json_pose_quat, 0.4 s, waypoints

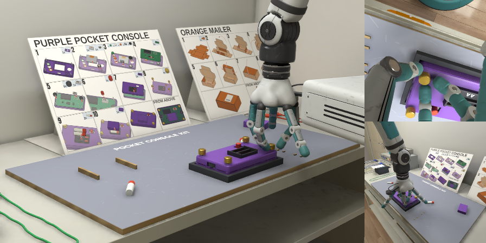R 387 102 61, 0 0 -100, 31 95 0, 22, tips 0 -19 147, 109 -35 133, 11 15 147, -11 15 147, -111 -36 131. Base. Camera -617 859 424, 86 -45 -25, -46 -89 2
{"arm": {"position": [0.387, 0.102, 0.061], "rotation": [0.002, -0.158, -0.987, -0.001], "gripper": 0.022, "thumb": [0.000, -0.019, 0.147], "index": [0.109, -0.035, 0.133], "middle": [0.011, 0.015, 0.147], "ring": [-0.011, 0.015, 0.147], "little": [-0.111, -0.036, 0.131]}, "base": [0.000, 0.000, 0.000]}

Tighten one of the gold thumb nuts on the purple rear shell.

{"arm": {"position": [0.387, 0.103, 0.061], "rotation": [-0.001, 0.257, -0.967, -0.001], "index": [0.113, -0.036, 0.129], "ring": [-0.012, 0.016, 0.147], "little": [-0.113, -0.037, 0.129]}}
